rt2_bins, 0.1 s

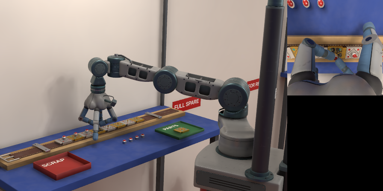R 649 6 36, 0 0 -100, 88 47 0, 8, tips 0 -13 126, 107 0 151, 0 14 127, -106 0 151. Base. Camera -378 1567 703, 45 -85 -27, -88 -47 2

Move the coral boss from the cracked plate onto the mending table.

0 128 128 130 128 128 128 255 128 128 128 126 128 129 128 128 128 130 128 129 128 128 128
